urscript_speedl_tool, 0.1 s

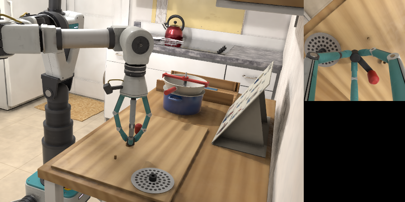R -27 435 828, 0 100 1, -5 -1 100, 16, tips 0 -13 198, 13 8 199, -14 8 199. Base. Camera 531, 3 35 94, 100 -8 0

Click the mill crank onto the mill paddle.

speedl(in_tool([-0.091, 0.212, -0.065, -0.02, -0.01, 0.09]), a=5)
rq_move(208)
set_thumb([0.000, 0.000, 0.000])
set_index([0.000, 0.000, 0.000])
set_middle([0.000, 0.000, 0.000])
set_base([0.000, 0.000, 0.00])
